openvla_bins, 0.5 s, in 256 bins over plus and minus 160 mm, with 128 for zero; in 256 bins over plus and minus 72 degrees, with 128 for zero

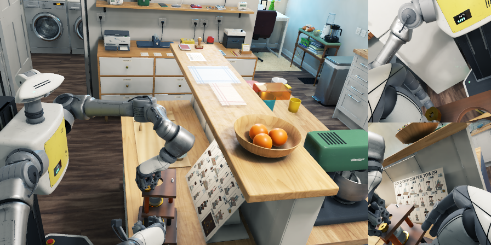R -122 317 1021, -31 -1 95, 95 -9 31, 19, tips 16 33 134, 25 69 135, 6 68 135, -11 69 131. L -134 237 1185, -9 86 51, 95 -9 31, 9, tips 16 -33 134, 16 -69 135, 7 -49 67, -11 -47 60. Base. Camera 1888, 8 -86 -50

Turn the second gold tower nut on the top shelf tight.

128 128 128 128 128 128 47 128 128 128 128 128 128 128 128 128 128 128 128 128 128 127 129 117 121 25 128 142 132 126 116 132 128 128 128 128 128 128 128 128 128
